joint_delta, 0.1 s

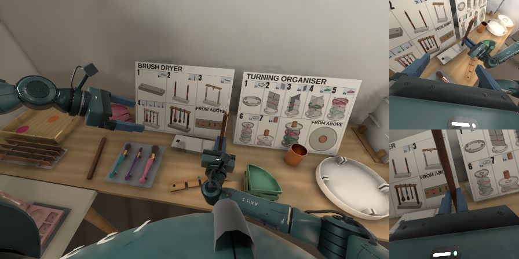R joints 36 12 -84 80 -56 -76 -75, 538 -18 86, 100 -6 1, -6 -100 -1, 13. L joints -39 98 26 120 128 -28 133, 444 246 256, 46 -67 -58, -82 -57 1, 110. Torso joints 426. Base. Head 10 46. Camera 108 13 575, 69 12 -72, 17 -99 0

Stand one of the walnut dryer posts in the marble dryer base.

R497503500507508504498524 L501500500500499499501500 B500500500 E499499
